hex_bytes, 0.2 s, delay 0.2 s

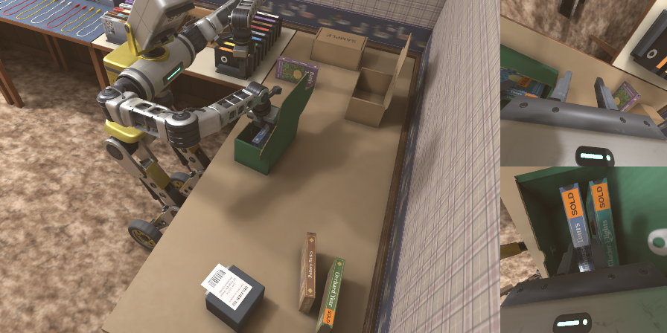R 104 899 976, 26 93 25, 86 -10 -50, 27. L 10 792 1193, 7 99 12, 17 -13 98, 44. Base. Camera 1009, 3 75 66, 100 -4 0

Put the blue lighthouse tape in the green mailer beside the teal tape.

7FA7F9816800800800D378008008008008008009A2800800800
